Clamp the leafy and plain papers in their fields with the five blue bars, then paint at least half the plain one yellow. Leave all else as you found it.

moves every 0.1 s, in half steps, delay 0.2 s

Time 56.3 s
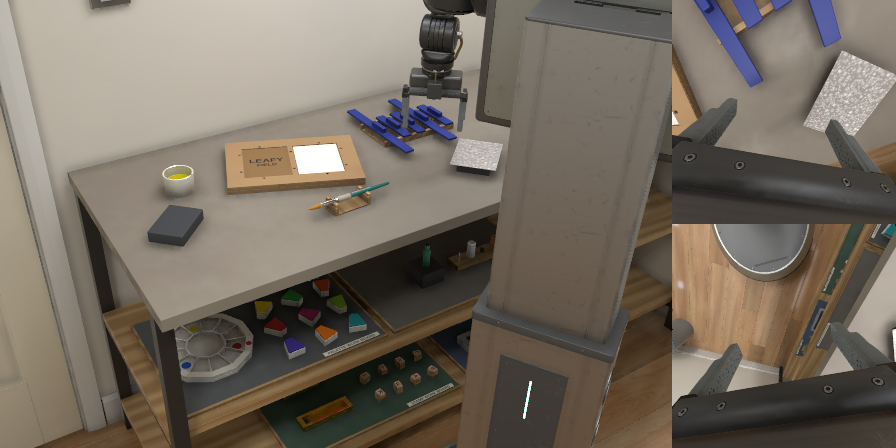C533 R625684579500600500412500547110e669572583 L560696643500600501598500481110e606586626

L578498504500510500500e538482465
L557496505500508500500e528486473
L537498502500506500500e515494484
L520498501
hold
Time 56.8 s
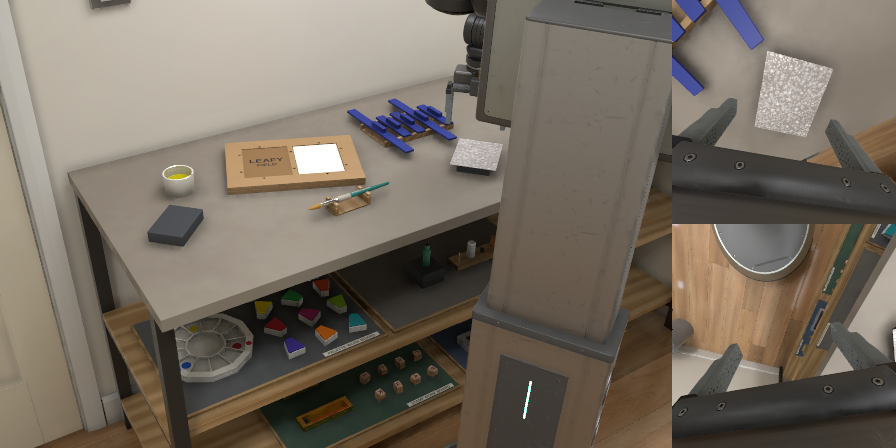C533 R625684579500600500412500547110e669572583 L581695644500600500596500471110e616582617

L500500500
hold
L499502498
L499514496
L496530495
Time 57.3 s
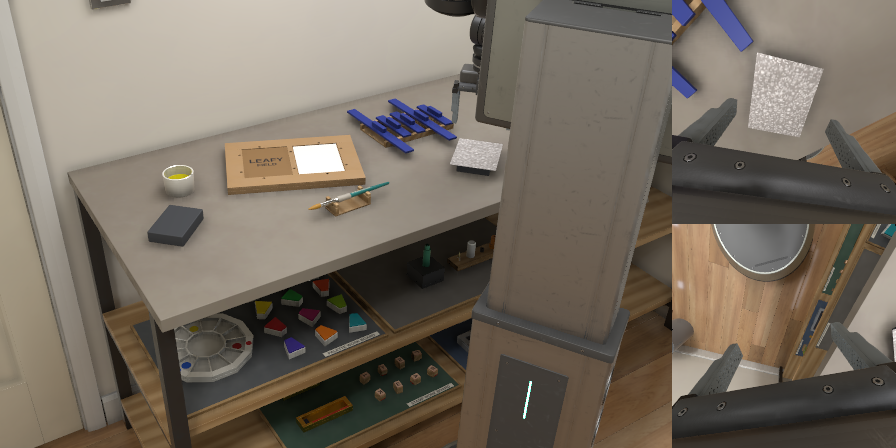C533 R625684579500600500412500547110e670572583 L582694644500600500596500471110e617582617

L494546494
L493556492
L495552493
L498544494
L499532496
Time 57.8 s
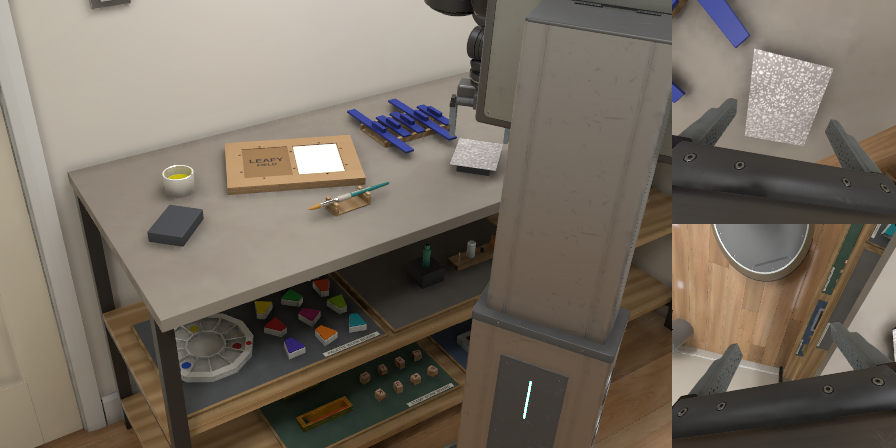C533 R625684579500600500412500547110e670572583 L581705643500600500596500471110e615592618

L499524498
L500512500
hold
hold
hold
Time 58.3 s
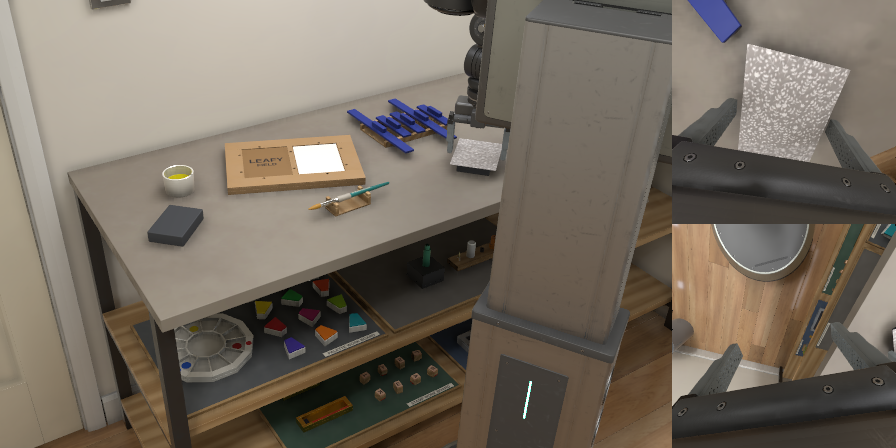C533 R625684579500600500412500547110e670572583 L581712642500600500596500471110e614597618

hold
L500500500500500500487
hold
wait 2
L500496500
L500480500
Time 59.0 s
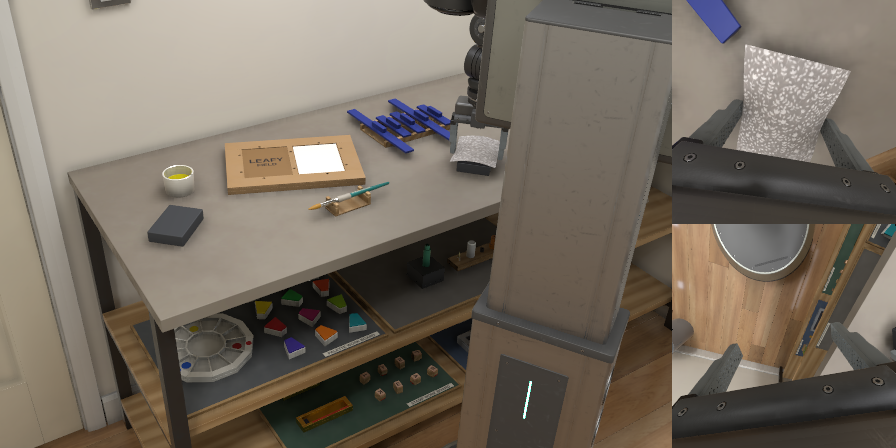C533 R625684579500600500412500547110e670572583 L581712642500600500596500471097e614597618

L499458498
L490438497500498500500
L476426498e495438510
L445446496498494501500
L413474495498490501500
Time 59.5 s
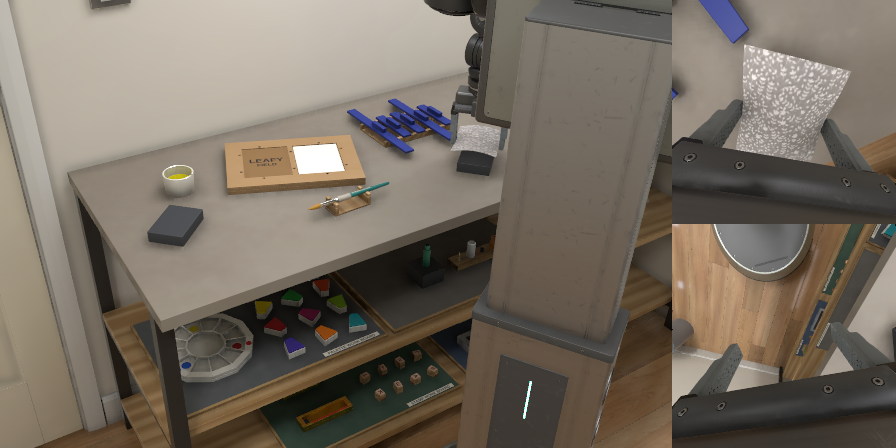C533 R625684579500600500412500547110e670572583 L579702642500600501596500472097e615587618

L398494494500488500500
L396500495500488500500
L397500492500490500500
L397500491498490501500
L397500492500488500500
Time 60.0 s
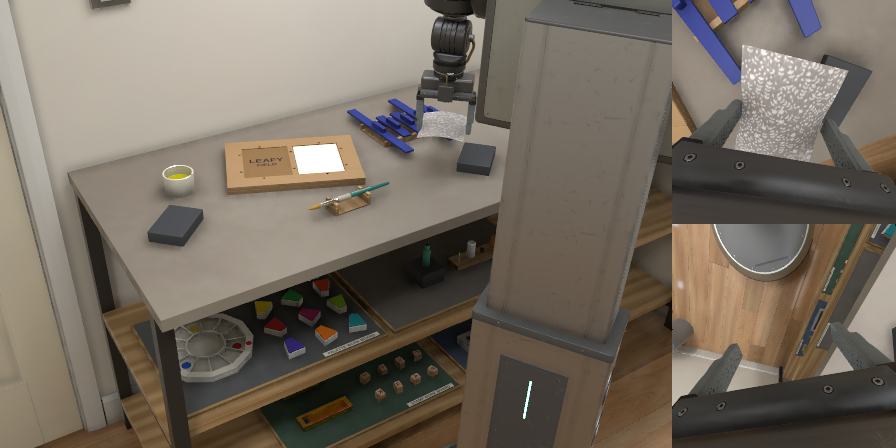C533 R625684579500600500412500547110e670572583 L555696641500600500598500481097e599588631

L396500495500488500500e405510543
L395500493500488500500e403510537
L397500492500490500500e403508531
L397500492500490500500
L397498492501488502500
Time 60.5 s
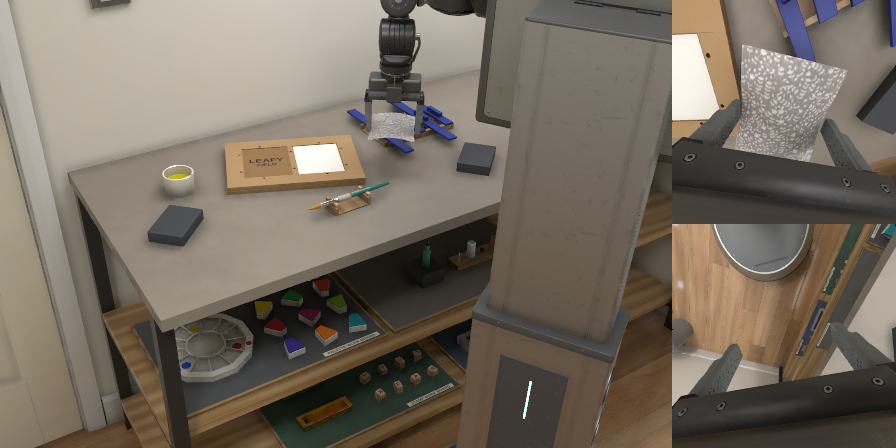C533 R625684579500600500412500547110e669572583 L526696639500600500600500491097e573591642

L397498492501488502500
L400500494500488500500
L398500494500490500500
L397500492500490500500
L397498492500488500500
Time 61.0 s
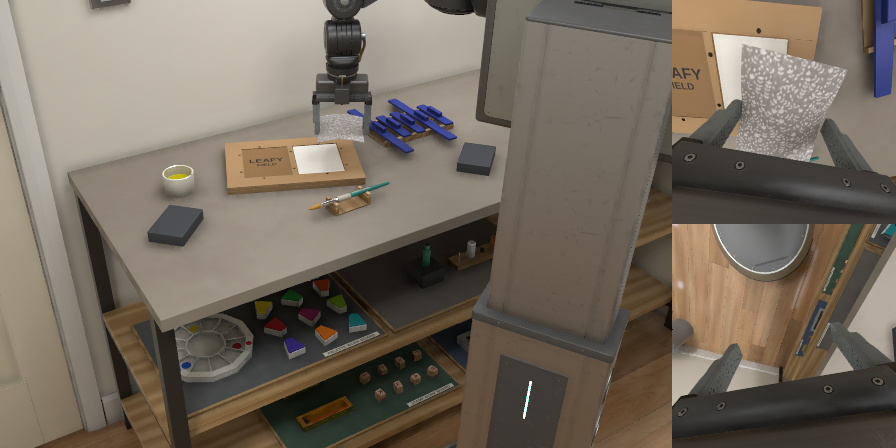C533 R625684579500600500412500547110e670572583 L498696638500600500600500502097e546594645

L397498492500488500500
L399500492500490500500
L402504493501490502500
L427524497503492501500
L453544498502494499500
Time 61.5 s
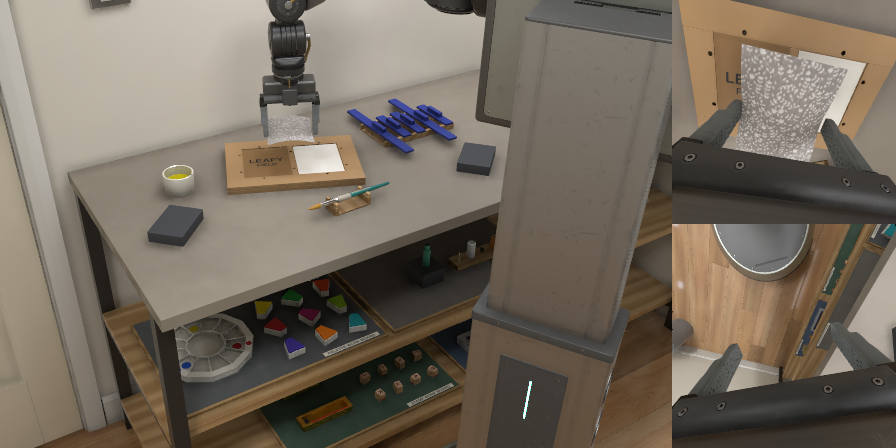C533 R625684579500600500412500547110e670572583 L470697636500600499599500512097e519597641

L478544499
L496534499501500502500
L502518499
hold
hold
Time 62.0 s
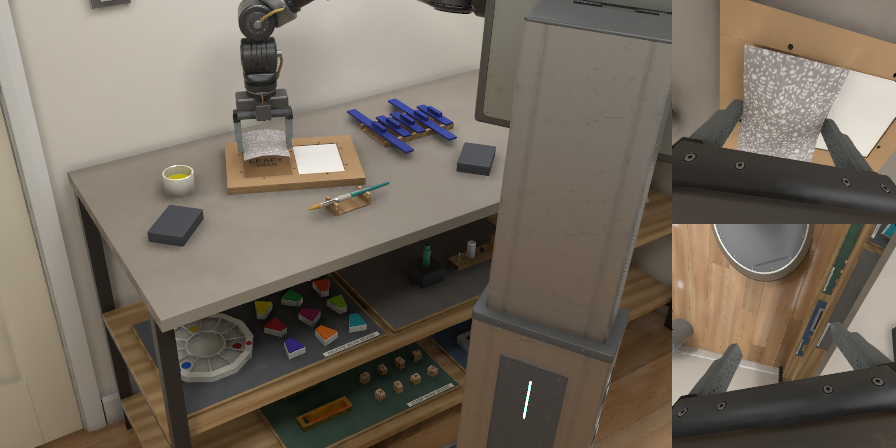C533 R625684579500600500412500547110e669572583 L461706636500600500599500515097e512603637

hold
L500514500
L502528499500502500500
L502526499
L502518499
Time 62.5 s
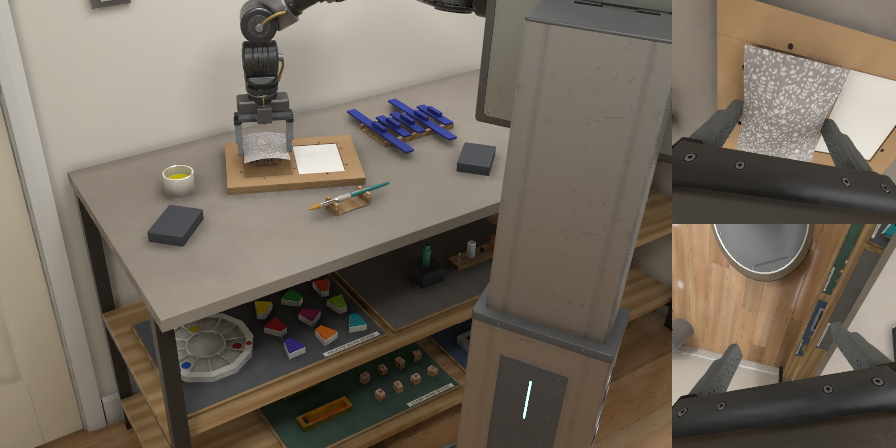C533 R625684579500600500412500547110e669572583 L461708636500600500599500515097e511606636

L500512500e505520496
L500508500500500500504e505520496
hold
L502500499500500500507
hold
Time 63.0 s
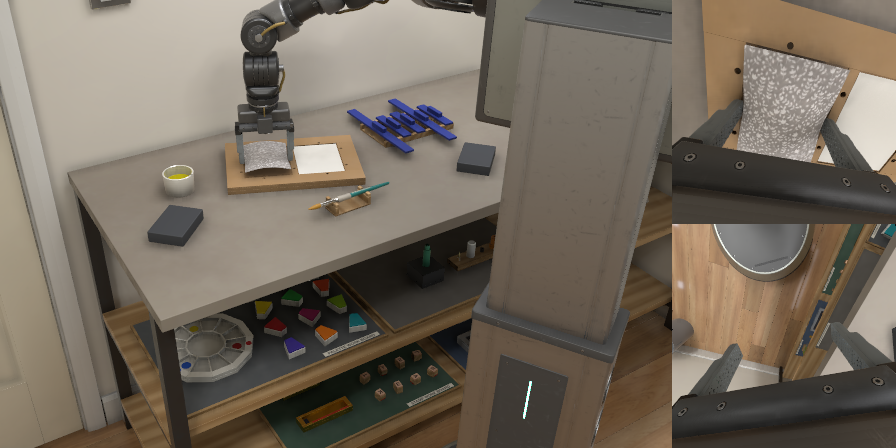C533 R625684579500600500412500547110e669572583 L461713636500600500599500515101e512610635

hold
L500500500
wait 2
L500478500
L503456501500500500460
L517436507500498500460
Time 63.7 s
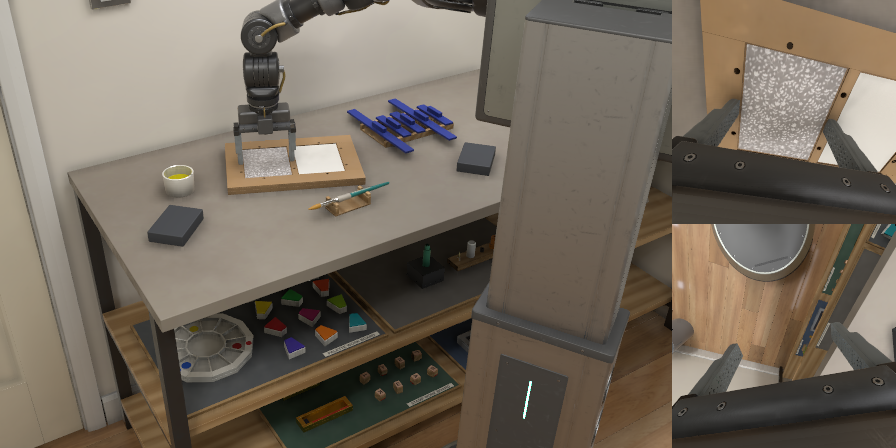C533 R625684579500600500412500547110e669572583 L461712635500600500599500515104e512608636

L533430516500494500460
L560450531500490500460
L585480546500486500461
L595494551500484500500
L595496551500484500500
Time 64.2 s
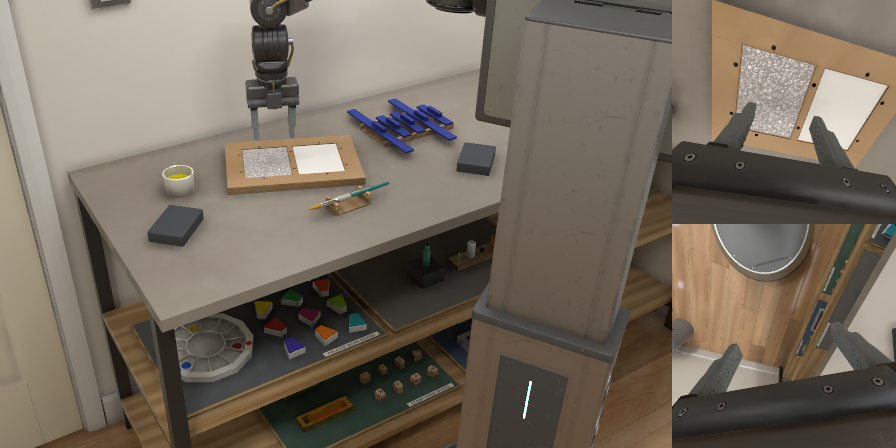C533 R625684579500600500412500547110e669572583 L471698641500600500598500520053e526598642

L594496549500484500500
L597496550500484500500
L595496551500484500500
L595496551500484500500
L595496551500484500500
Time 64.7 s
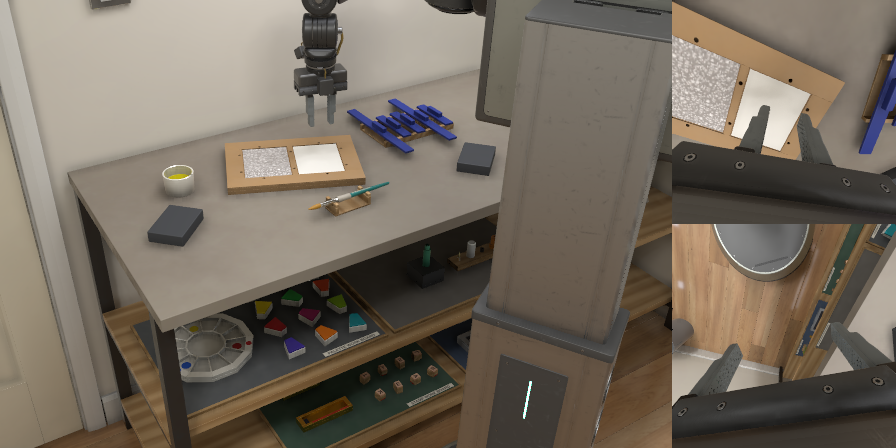C533 R625684579500600500412500547110e669572583 L497697654500600500594500535035e549592646

L594496549499484498500
L587496547499486498500
L576496540500488500500
L558498530500490500500
L537498519500494500500
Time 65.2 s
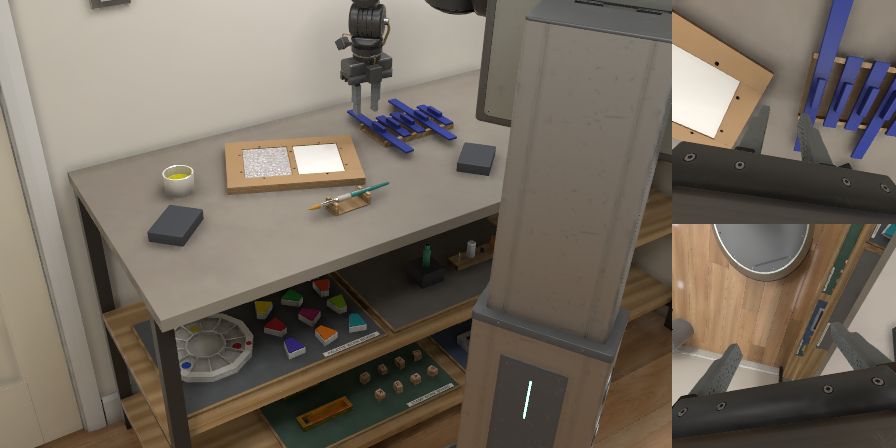C533 R625684579500600500412500547110e669572583 L522696668500600500588500548035e565587644

L519500510
hold
hold
hold
L495512504
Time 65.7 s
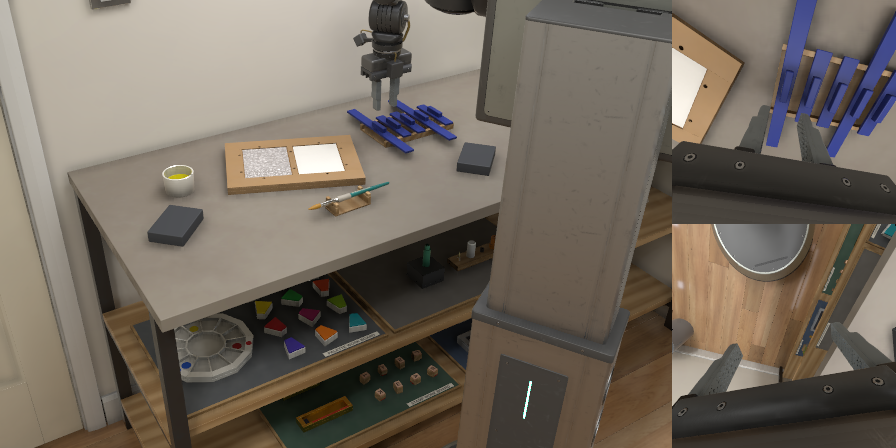C533 R625684579500600500412500547110e669572583 L529696671500600500586500552035e568587644

L493528511
L488542515
L487548517502498499500
L490544512e484548497
L496536506
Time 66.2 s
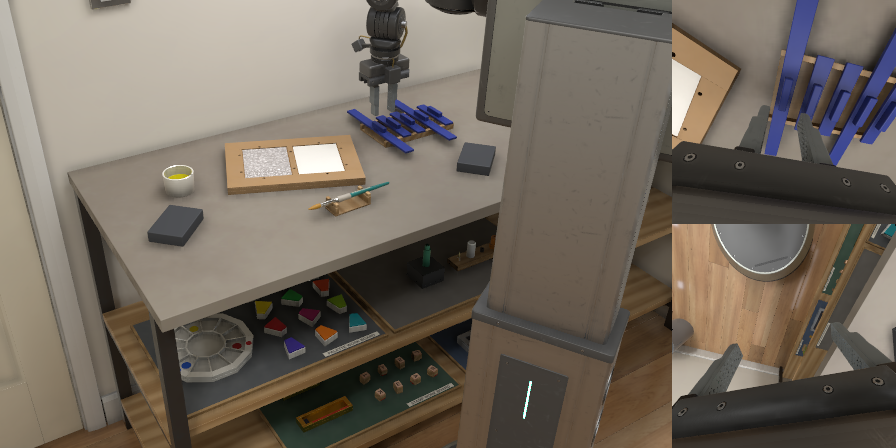C533 R625684579500600500412500547110e669572583 L527703674500600500586500552035e563594644

L500528500
L502522499
hold
L500504500
hold
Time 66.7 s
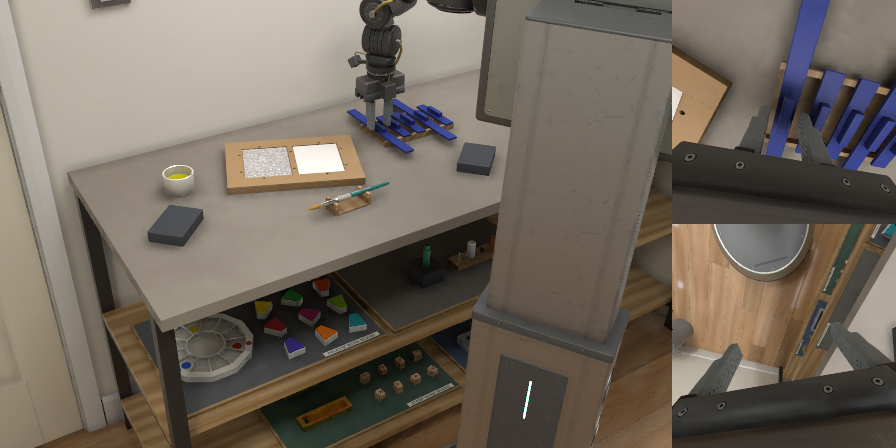C533 R625684579500600500412500547110e669572583 L526712675500600500585500552035e561601644

hold
hold
hold
L500498500500500500465
hold
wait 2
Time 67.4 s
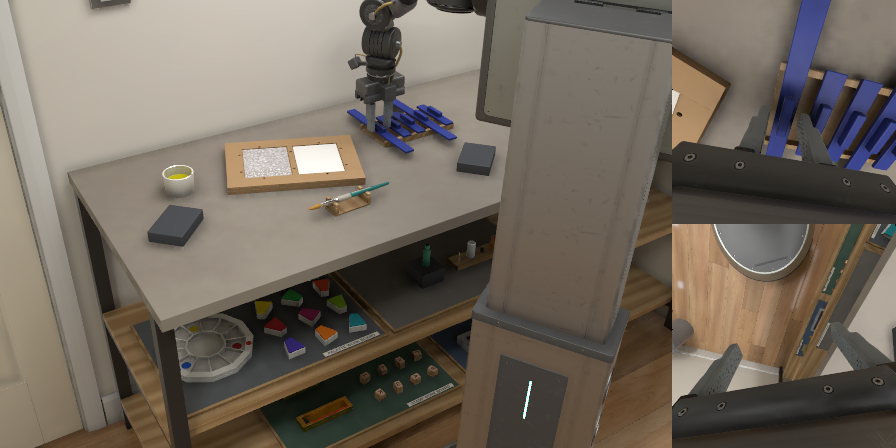C533 R625684579500600500412500547110e669572583 L526712675500600501585499552030e561601644

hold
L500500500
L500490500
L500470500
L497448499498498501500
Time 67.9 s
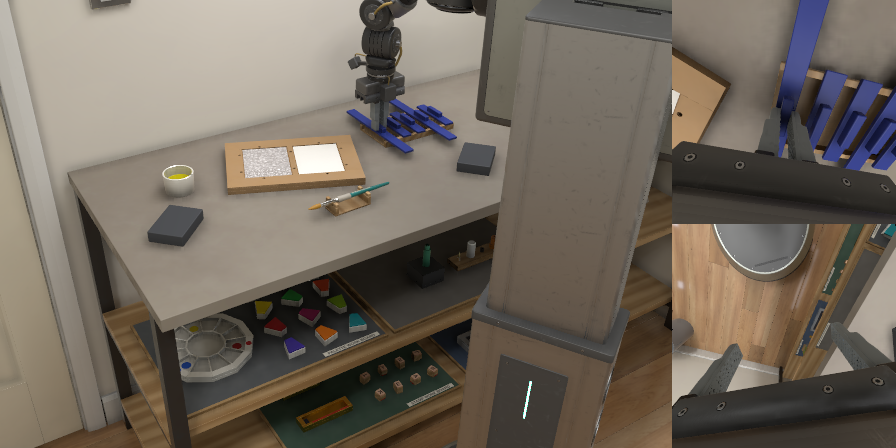C533 R625684579500600500412500547110e669572583 L526711675500600500585499552011e561601644

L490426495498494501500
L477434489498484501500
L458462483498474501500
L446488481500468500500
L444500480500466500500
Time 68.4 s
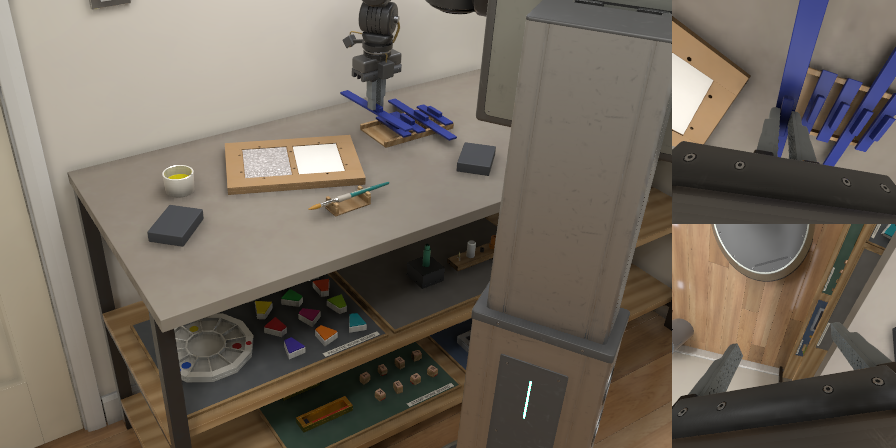C533 R625684579500600500412500547110e669572583 L521696673500600500579501562008e561589645

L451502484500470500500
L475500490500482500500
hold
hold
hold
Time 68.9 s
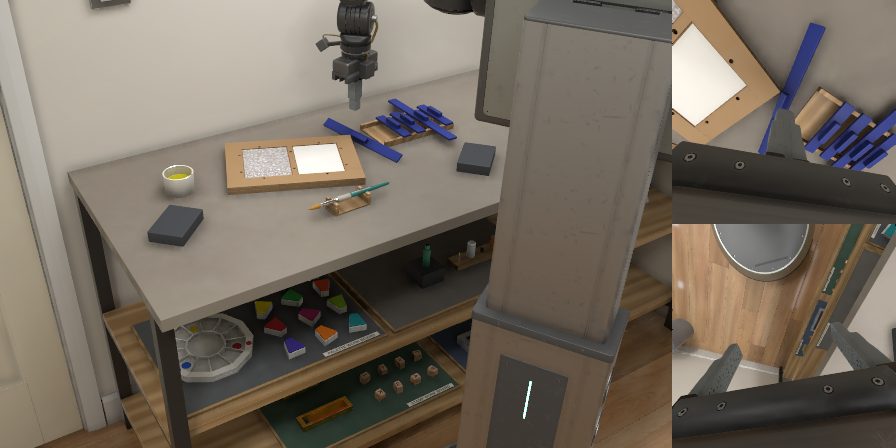C533 R625684579500600500412500547110e669572583 L512696670500600500564500577000e554588646

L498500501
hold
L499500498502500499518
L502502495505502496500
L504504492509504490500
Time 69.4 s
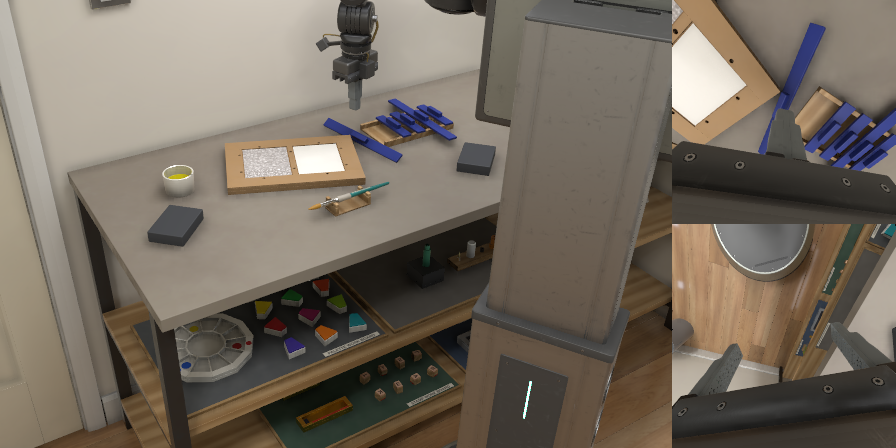C533 R625684579500600500412500547110e669572583 L511696670500600500564500577002e553588646

L500510487514504484500
L498512484518506481500
L497512480522506479500
L499512479524506479500
L500512481523506477500
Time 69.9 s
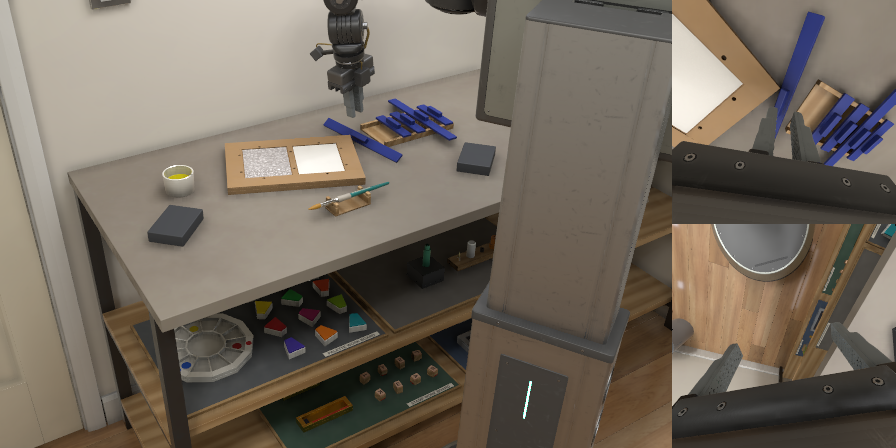C533 R625684579500600500412500547110e669572583 L511699666515598514566480572018e545589646

L500512481523506477500
L499512479523508477500
L499510479523508477500
L500510483524506479500
L503514486522506479500
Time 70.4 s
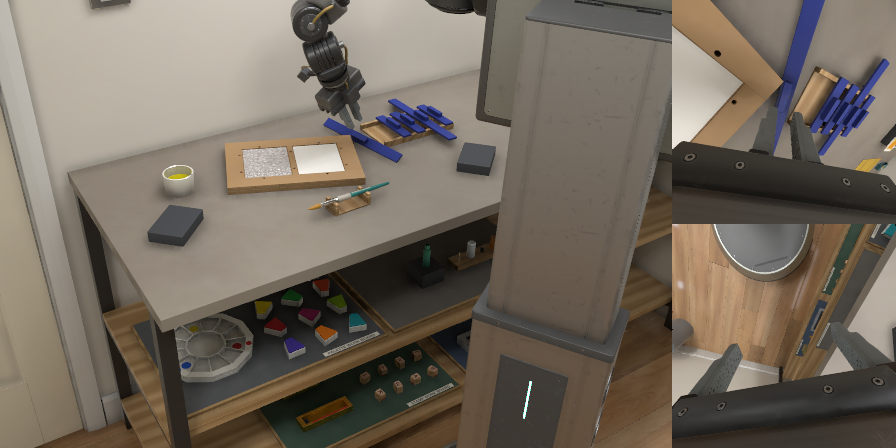C533 R625684579500600500412500547110e669572583 L511702661537587533563451560018e525597642

L509522497514504486500
L516532509506502494500
L520532514
L517524513e515524499
L509512507e511516500
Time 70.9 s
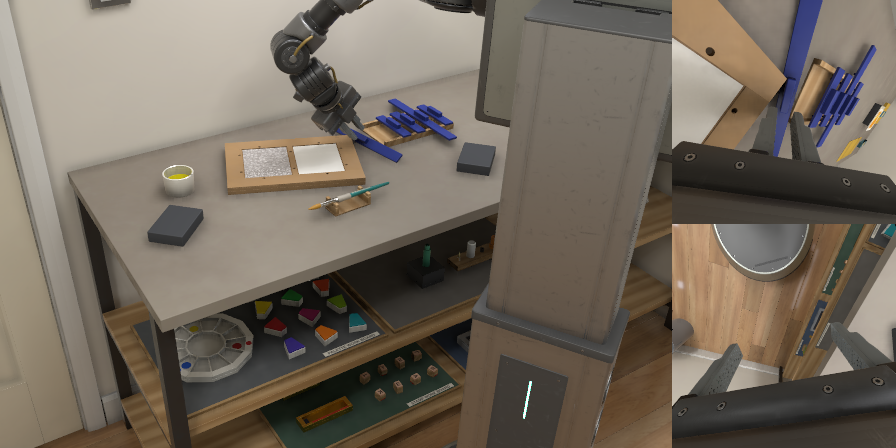C533 R625684579500600500412500547110e669572583 L514709661547578541558438552018e517607638

Le504506501
hold
hold
L502500499
L503502501
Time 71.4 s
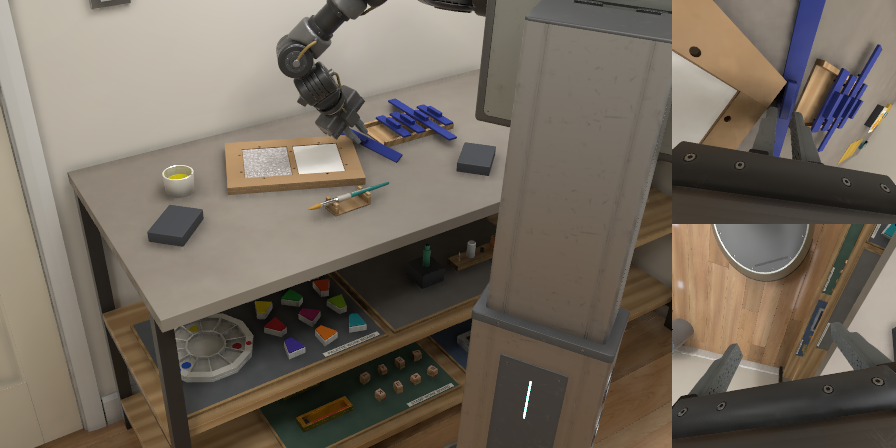C533 R625684579500600500412500547110e669572583 L515711662547578541558438552018e518609638

L503506503
L505508502
L505508502e511512500
L506506504e511514500
L506506504e508510499
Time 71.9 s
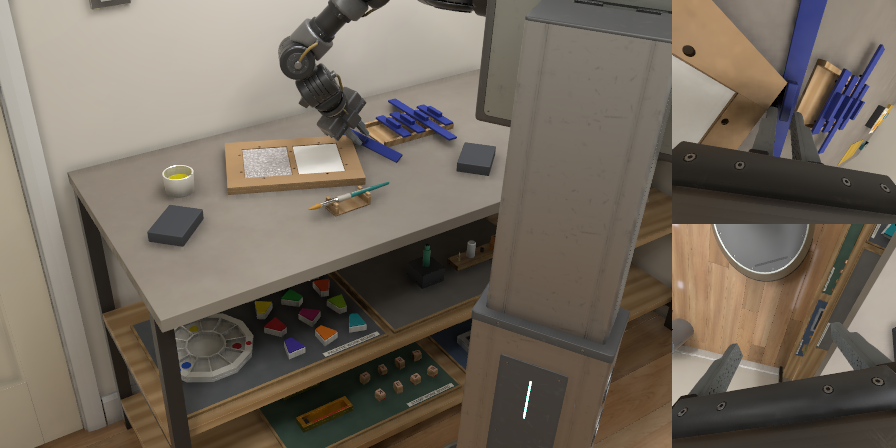C533 R625684579500600500412500547110e669572583 L516712663547578541558438552018e520610638

L506508504e504508499
L503508503e504508499
L503504501e504506501
hold
hold
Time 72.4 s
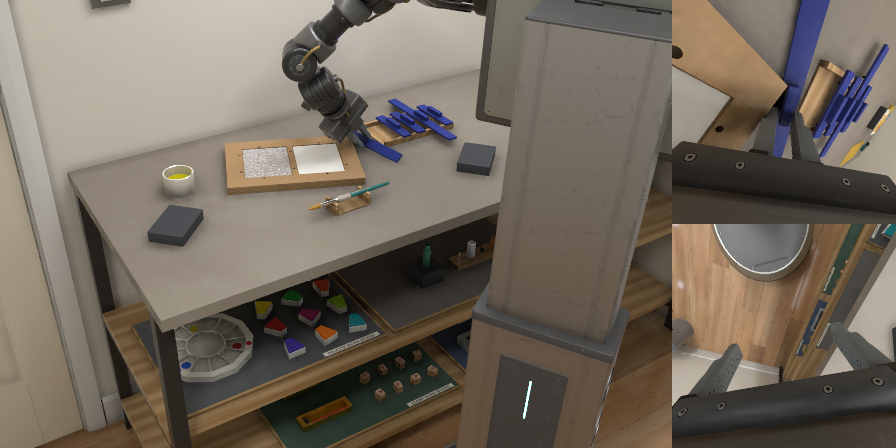C533 R625684579500600500412500547110e669572583 L517714664547578541558438552018e521612638

hold
L500500500502500499482
hold
hold
hold
L500496500
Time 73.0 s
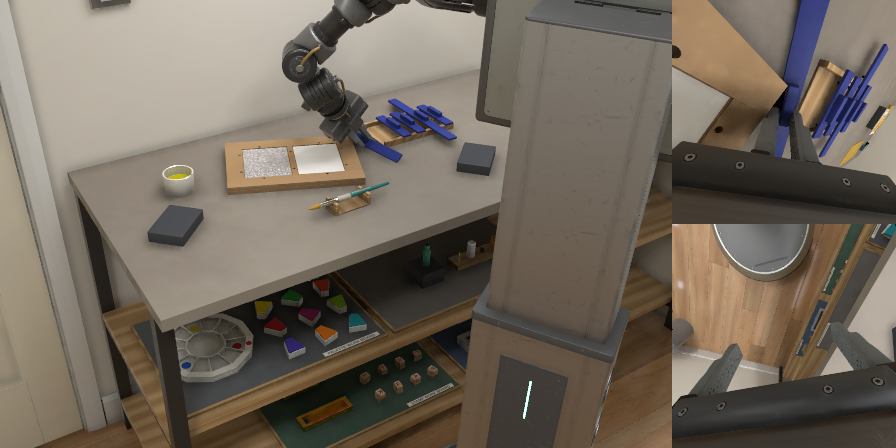C533 R625684579500600500412500547110e669572583 L517714664547578542558437552011e521613638

L503480503
L506464504499500503500
L505460502491500510500
L504464499483500517500
L499472498480500522500
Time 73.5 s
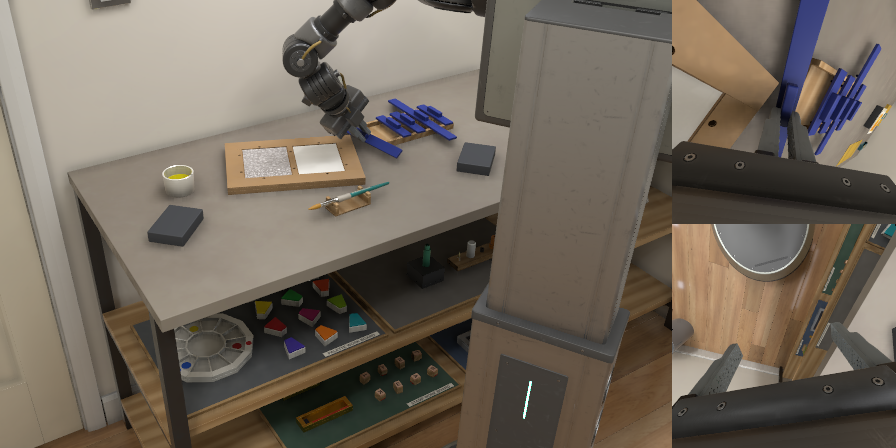C533 R625684579500600500412500547110e669572583 L518709664545579541559439553011e525606641

L499480496477500525500
L496484495475500526500
L494484496475500526500
L494482496478500527500
L496482495478500527500
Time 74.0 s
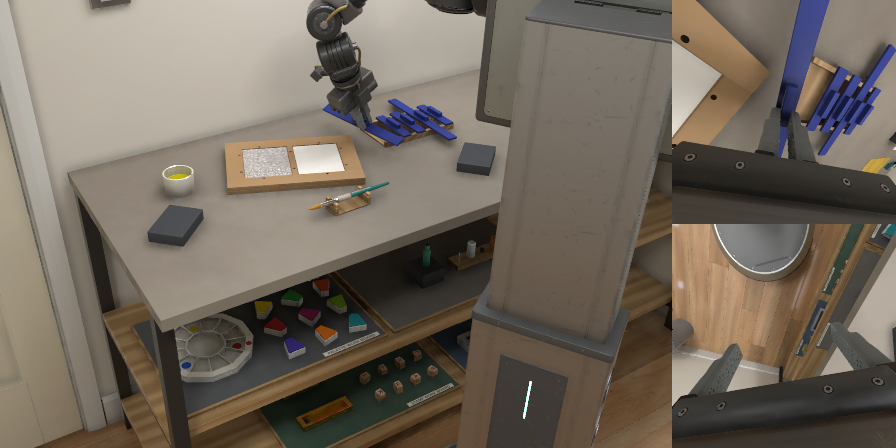C533 R625684579500600500412500547110e669572583 L517703664527594523570465562011e545595645

L496482495477500525500
L490482495477496523500
L476486494483486517500
L461490493489474510500
L454496491496468506500
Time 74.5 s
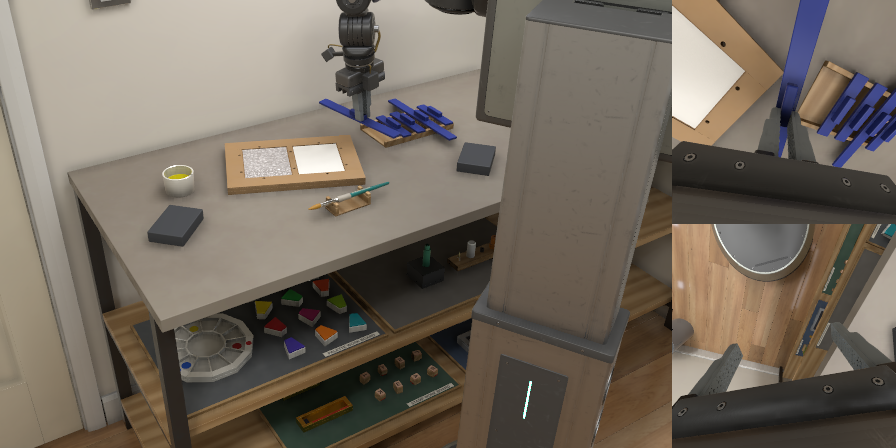C533 R625684579500600500412500547110e669572583 L515698662504600503573495568011e559592645

L452498492499466503500
L452498492500466500500
L455498493502466499500
L455500493502466499500
L454498491500466500500
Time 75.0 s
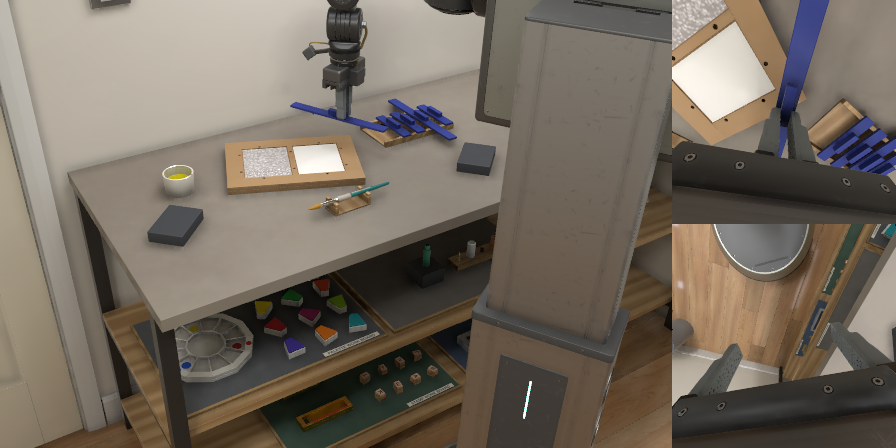C533 R625684579500600500412500547110e669572583 L502697660500600500548500587011e548590646

L452498492500466500500
L452498492500466500500
L455498493500466500500
L455498493500466500500
L452498492500466500500
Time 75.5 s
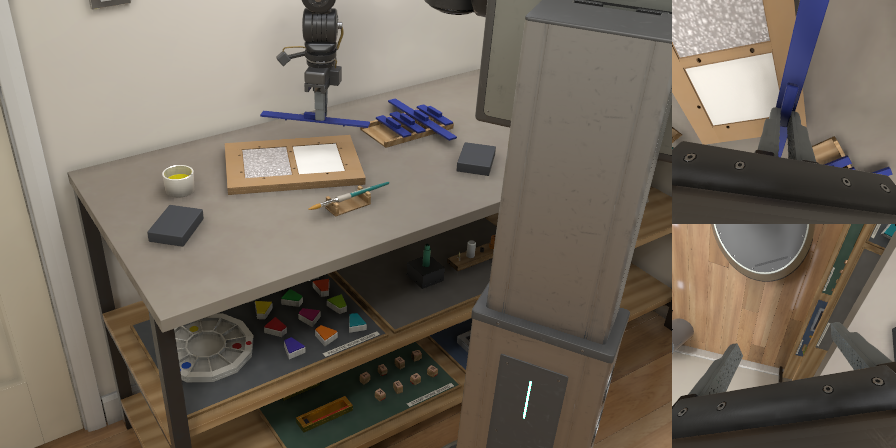C533 R625684579500600500412500547110e669572583 L489697659500600500517500598011e535589645

L454502491500468500500
L461518493500472500500
L471536496501478502500
L484538497
L496532499
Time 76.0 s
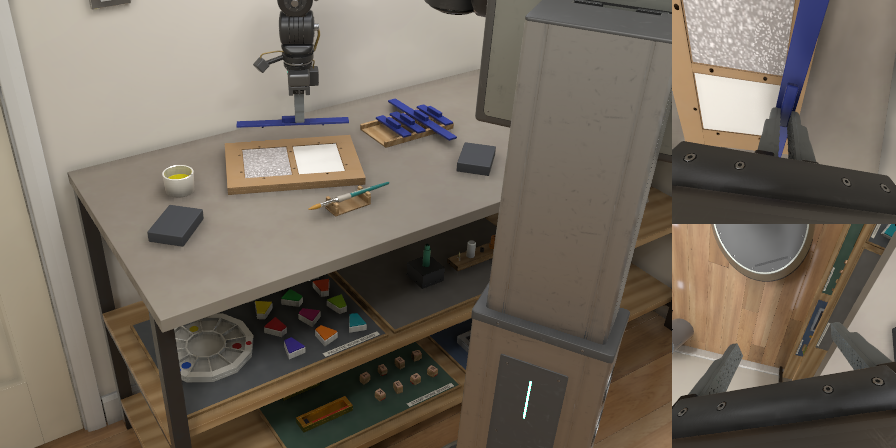C533 R625684579500600500412500547110e669572583 L478700657500600500488500599011e523592642

L500518500500500500500
L502504499
hold
hold
L502506499
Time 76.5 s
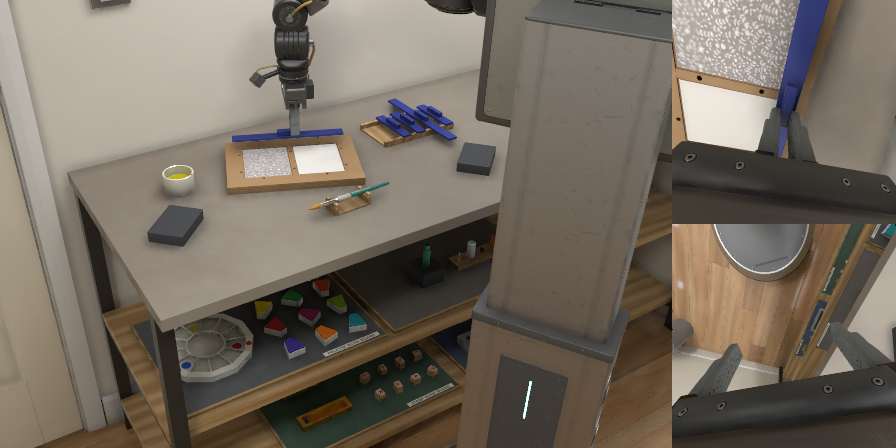C533 R625684579500600500412500547110e669572583 L476705657500600500485500599011e521595641

L503512501
L503514501
L502514499
L500514500e501520497
L500512500e504524499
